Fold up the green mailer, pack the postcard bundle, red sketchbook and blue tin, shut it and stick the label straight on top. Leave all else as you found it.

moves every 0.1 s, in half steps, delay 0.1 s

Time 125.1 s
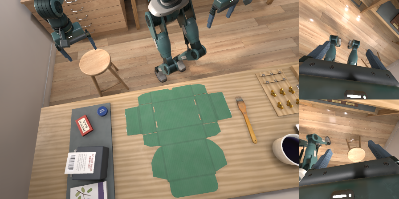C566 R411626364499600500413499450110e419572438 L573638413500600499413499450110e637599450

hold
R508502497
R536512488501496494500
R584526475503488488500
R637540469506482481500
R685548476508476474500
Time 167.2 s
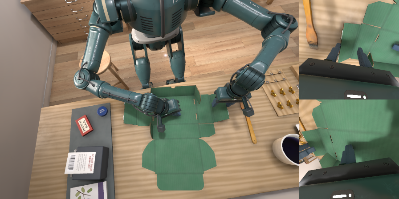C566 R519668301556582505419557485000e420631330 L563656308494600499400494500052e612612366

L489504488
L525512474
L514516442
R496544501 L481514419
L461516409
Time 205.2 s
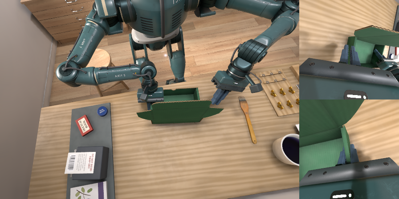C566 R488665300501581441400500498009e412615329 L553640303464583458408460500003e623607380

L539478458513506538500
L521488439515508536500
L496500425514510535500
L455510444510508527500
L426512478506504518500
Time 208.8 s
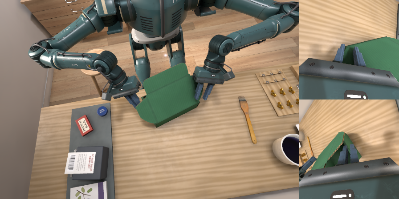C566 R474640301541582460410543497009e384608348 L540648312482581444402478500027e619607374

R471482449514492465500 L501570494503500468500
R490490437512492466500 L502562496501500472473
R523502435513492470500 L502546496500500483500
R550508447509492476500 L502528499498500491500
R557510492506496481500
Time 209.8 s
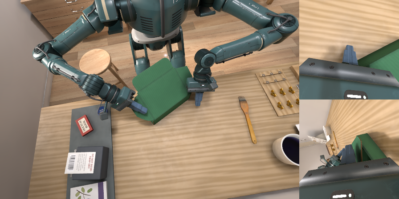C566 R484639297577557471440580499000e380614354 L540662311498584446400498500000e612611366

R557500509483524488500e517516480 Le492494493
R558500494481526492500e533542468
R549500475485524494500e545554463
R542502456488522497500
R535508446493520500500
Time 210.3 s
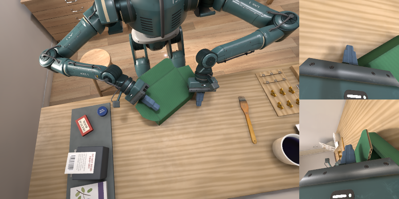C566 R496637297575544451448585497000e384620350 L541662311497584446400497501000e613610367

R529512446495516504500
R520512460 L494508499500494493500
hold
hold
hold
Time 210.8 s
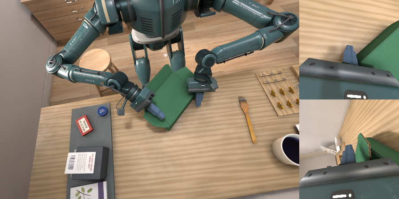C566 R500638289574543448448586498000e391623345 L541662311498584446400498501000e612610366

L496504498
R497504490
R482496476
R464490462
R451486455498502507500
R445486454496492511500
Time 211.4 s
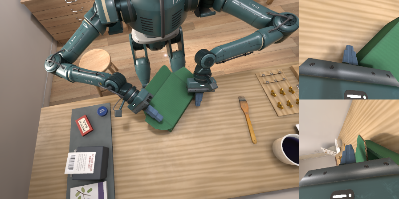C566 R497637285572543446448585498000e389622345 L540662311498584446400498501000e612610365

R443488458494482515500
R448494464492474519510
R456498475493470520506
R466500485493468520508 L503502498
R474502495493468520500 L509490496
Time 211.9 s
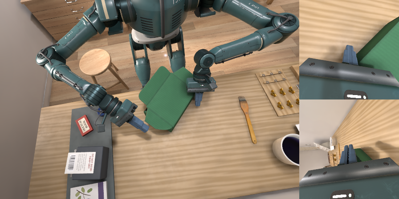C566 R484634276574551457438577484002e386615348 L540662311499584446400499500000e611610365

R478504501491468522510 L516478491
R481504504491468522500 L522472489
R482506506492468523505 L526470491
R484506509494468522500 L533470490
R484508512493468520506 L541468491
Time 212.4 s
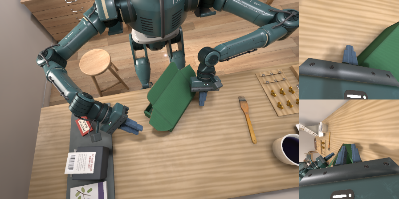C566 R478635276573563475433562460017e388614345 L544657309500584446400500500000e614607367

R484508512493468520500e514484485 L545470493
R486508511491468522505 L550470500
R486506511491468522500 L561468514
R486508511494472519500 L568468527
R492504506498482511500 L565468533
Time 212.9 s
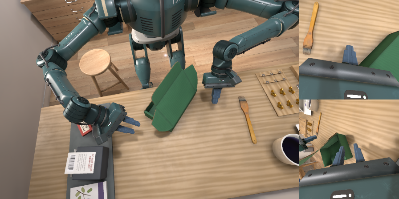C566 R474637279565575491438546437028e392611341 L557649309500584446400500500000e621603378

R497502502 L553474530
R500500500500500500500 L530486517
R500500500
hold
hold
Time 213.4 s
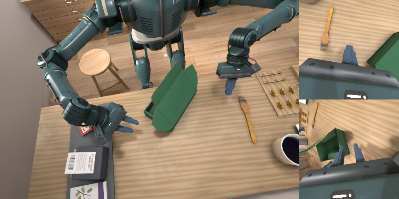C566 R473637280562578495441543431028e393611340 L568643315500584445400500500000e628602390

hold
hold
R500502500
R501502502
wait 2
R506510521486496505500
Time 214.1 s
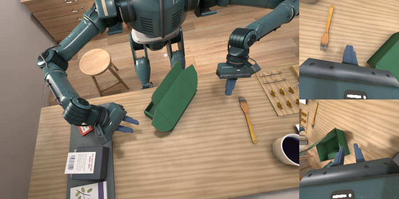C566 R473638280562578495441543431028e393611340 L568644315500584445400500500000e628602390

R514520542474492509500
R522528556470490513500
R528530557468492514500
R535532556469496516500
R539532551472498516500
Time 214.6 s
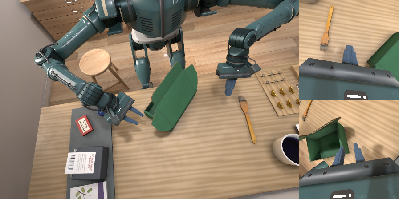C566 R477643290555581482442522421028e388611345 L568644315500584445400500500000e628602390

R541538531478498511500
R540546510486498508500
R535550494494500505500
R531552484497500502497e529516478
R529552478496500501497
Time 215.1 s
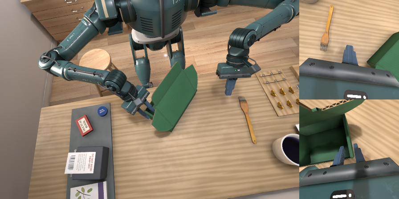C566 R487654297547582468442502419028e392615342 L568644315500584446400500500000e628602390

R527548480497500502475
R519534488
R510516493
hold
hold
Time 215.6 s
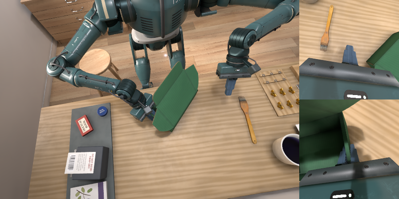C566 R493663293546582467442500419009e397619338 L568643315500584445400500500000e627602390

hold
R488506501500516500500
R477506502500530500500
R469506506500538500500
R470506507502538499500 L498498501500498503500
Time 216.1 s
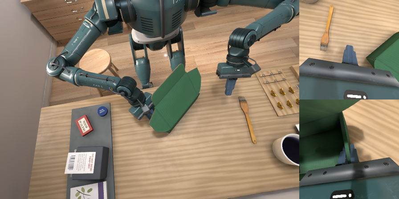C566 R490663293542582461432500427009e397619338 L568644315500584445400500500000e628602390

R472506509502538499500 L489490508504494515500
R473506510500538500500 L478480514508490527500
R477506512500538500500 L473472518508486534500
R480508517500538500500 L473472518508486534500
R482508523500538500500 L473474518508486534500
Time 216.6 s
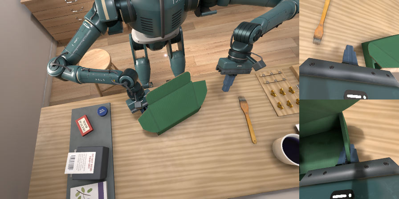C566 R484663295527582449411500454009e396620339 L563639318488585449402481491000e628602392

R486508525500536500500e517506490 L472472516508486534500
R492506519500524500500 L472472516509486536500
L475474514508488534500
L484484509506492521500
hold
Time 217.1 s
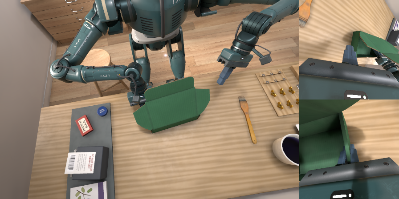C566 R482663299515582444404500473009e399622338 L557632322468582453414454478000e630602396

hold
hold
L468504504492496503500
L432508506486492505500
L407510503484490505500e476494435
L400508493484490505500
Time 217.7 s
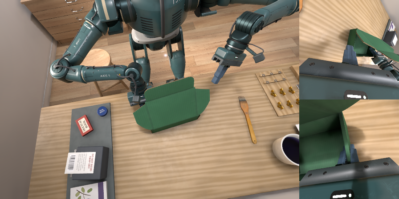C566 R482663299515582444404500473009e399622338 L550633323468579448416451477000e629602394

L404504479484492502500
L412502466488492501500
L422496456490492500500
L434488452490494500500
L466474445
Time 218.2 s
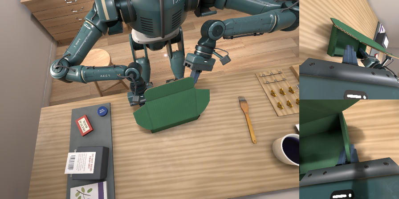C566 R482663299515582444404500473009e399622338 L526633317471571436419446477000e615601369

L500462440
L518458434501502502500
L519464433504502502500
L521474429504502502500
L522484426
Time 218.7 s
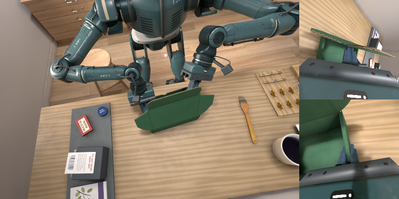C566 R482663299515582444404500473009e399622338 L524625301471571436419446477000e609598363

L522498423503502500500
L521508424503502500500
L521518432e485504486
L519524438501502502500
L516528445
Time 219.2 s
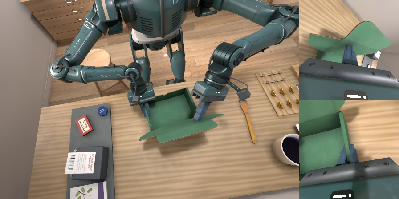C566 R482663299515582444404500474009e399622337 L529625282469572438419446477000e606599360

L511524459
L497498510
L483470563499498498500
L474466595496498498500
L478480597
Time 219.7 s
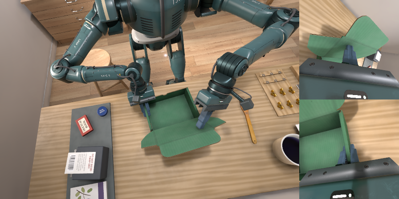C566 R482663299515582444404500474009e399622337 L530626280468572438419445477000e606599360

L509500586501500502500
L547514569505504506500
L577526552510508510500
L591530541511510512500
L595530533512510513500
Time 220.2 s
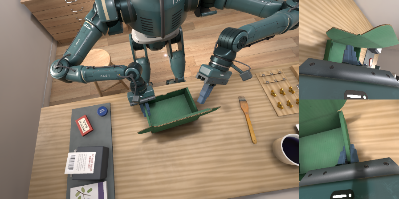C566 R482663299515582444404500473009e399622338 L536626300465572440421443478000e618601373

L595532523512510513500
L580532487512512516500
L563532450510514520500e502520506
L547528432508512521500e489514476
L531522439508510517500e484514465
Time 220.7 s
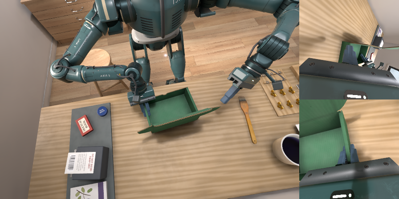C566 R482663299515582444404500473009e399622338 L558634300449571452427434480000e627607389

L515512464e487512472
L505506486
L502500499498500501500
hold
hold
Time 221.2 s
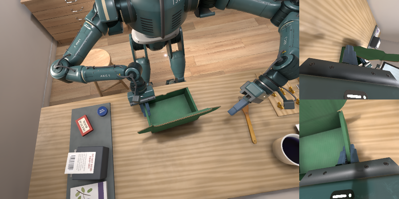C566 R482663299516582444404500473009e399622338 L563637292441568457432429481000e625610384

L475504484506506501500
L452508469511512502500
L433508468511512502500
L434504482
L451502515497496502500
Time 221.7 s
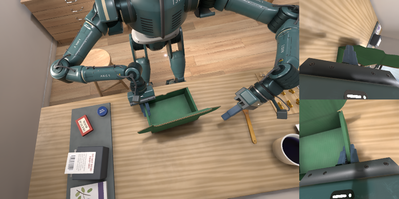C566 R482663299516581444404500473009e399622338 L554638287438570464432429481000e619610375

L469500546489492506500
L480500563489490508500
L473500560488492511500
L460502550488490514500
L449502536486488515500
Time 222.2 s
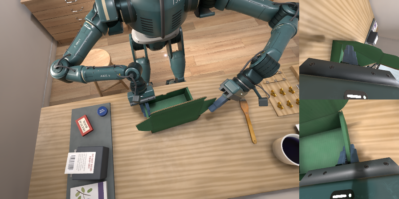C566 R482663299516581444404500473009e399622338 L545638298436563456437424483000e624612382

L443502518484484515500
L442502503483478510500
L444504485481476504500
L446502468481474502500
L465502456486478501500e468528454
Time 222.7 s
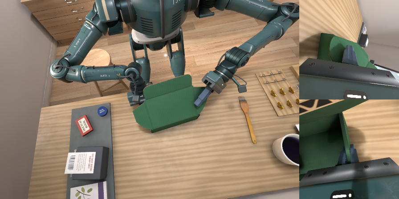C566 R482663300516582444404500473009e398622338 L532638301440549437447416486000e624615383

L473502450491486502500e466520455
R516506508502492499500 L479508446494492499500
L481510449497494500500
L482512463
R527506512
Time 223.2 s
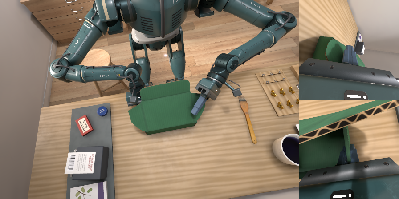C566 R478663298510581443402498480010e398621338 L529637291447544428448415487000e619617376

hold
hold
hold
hold
hold
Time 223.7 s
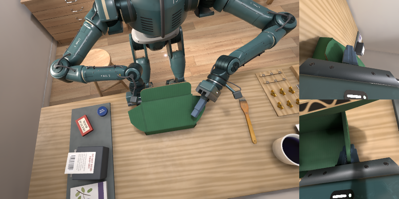C566 R478663298508582443402497481010e399621337 L529637290447544428448415487000e618617375

L483512488
hold
hold
hold
hold
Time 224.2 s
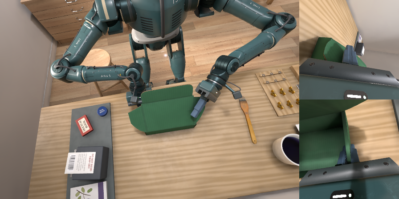C566 R478663298508581443402496481010e399621337 L529636290447544427448416487000e618617374

L507512492
L529512496500498500500
L554512495508506497500
L569508488514514495500
L574498485518518497500e519474526
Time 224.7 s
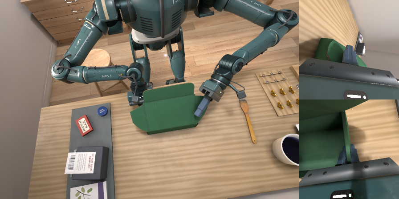C566 R480663298510582443402498479010e400622337 L534637291446547430447417485000e621614378

L570496490520520497500e508498514
R498506501 L569494495526520501510e503506508
L574492499531514504508
L576496501534508509508
L571496501536502511500
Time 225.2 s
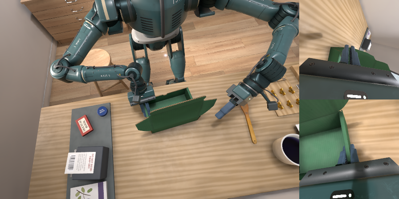C566 R482663299516581444404500473009e399622338 L553636289437560451443421477006e623611381

L554498502530500510500
L527498500
hold
hold
hold
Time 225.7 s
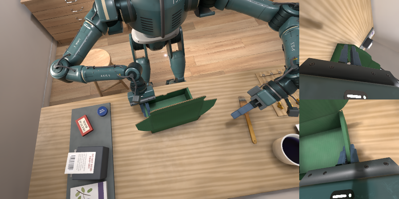C566 R482663299516581444404500473009e399622338 L564636289432564464448423462010e623611380

hold
R498504501501500502510 L497500500512492506504
R499502498504500502508 L496502501523484510500
R504502485512500503500 L496502501530480513500
R509498468522500506500 L498502501530480513503
R513498460529502508500 L498502501528482514500
